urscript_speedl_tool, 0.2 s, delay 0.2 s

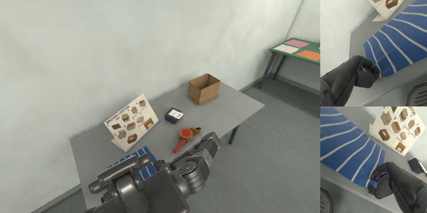R -95 1062 491, -1 100 2, -52 -2 85, 24, tips 15 31 123, 21 67 124, 4 71 124, -13 69 122, -28 72 110. L -370 1061 319, -1 100 2, 55 2 -83, 0, tips 18 -45 122, 24 -59 125, 5 -57 124, -13 -53 122, -28 -55 109. Base. Camera 1876, -5 67 74, 100 8 0

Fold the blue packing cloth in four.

speedl(in_tool([-0.001, 0.002, 0.000, 0.00, 0.00, 0.00]), a=5) # right
rq_move(246) # right
set_thumb([-0.005, -0.036, 0.017]) # right
set_index([0.000, 0.006, 0.009]) # right
set_middle([0.000, -0.002, 0.007]) # right
set_ring([0.000, -0.017, 0.000]) # right
set_little([-0.001, -0.009, 0.000]) # right
speedl(in_tool([0.000, 0.000, 0.000, 0.00, 0.00, 0.00]), a=5) # left
rq_move(255) # left
set_thumb([0.000, 0.000, 0.000]) # left
set_index([0.000, 0.000, 0.000]) # left
set_middle([0.000, 0.000, 0.000]) # left
set_ring([0.000, 0.000, 0.000]) # left
set_little([0.000, 0.000, 0.000]) # left
set_base([0.000, 0.000, 0.00])
